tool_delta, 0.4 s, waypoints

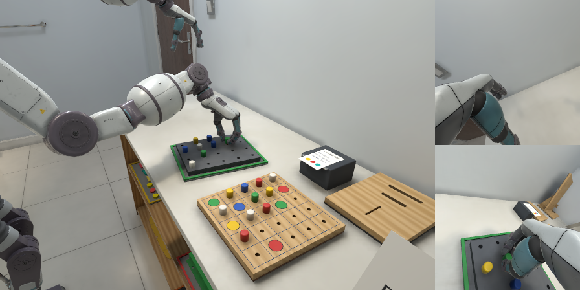R 22 460 932, 0 100 1, 89 1 -45, 9, tips 22 45 153, 34 73 154, 9 75 154. L -139 172 1278, 0 100 0, -77 0 -64, 119, tips 22 14 152, 30 -130 154, 6 -130 154. Camera 512, -1 47 88, 100 3 0

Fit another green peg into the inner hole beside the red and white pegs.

R489507452500500500491t501513496i499493497m500492497 L500500500
